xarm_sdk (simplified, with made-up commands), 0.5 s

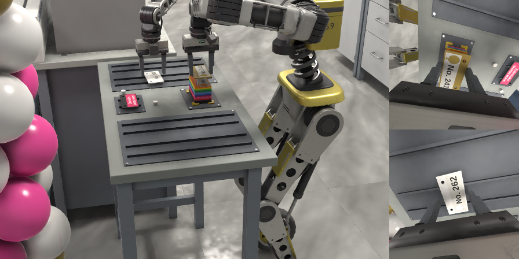R 464 -198 33, 0 0 -100, -100 -6 0, 67. L 331 17 104, -1 0 -100, 100 -1 -1, 55. Base. Camera 677 1692 765, -17 -87 -46, -98 20 -1
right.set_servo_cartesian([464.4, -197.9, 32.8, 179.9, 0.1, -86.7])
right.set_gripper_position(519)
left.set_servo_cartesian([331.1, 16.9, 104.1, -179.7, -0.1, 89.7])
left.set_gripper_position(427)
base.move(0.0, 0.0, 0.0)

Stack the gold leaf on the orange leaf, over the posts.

right.set_servo_cartesian([463.7, -197.8, 20.2, 180.0, 0.1, -86.8])
left.set_servo_cartesian([331.2, 12.8, 77.1, -179.7, 0.1, 89.7])
left.set_gripper_position(380)
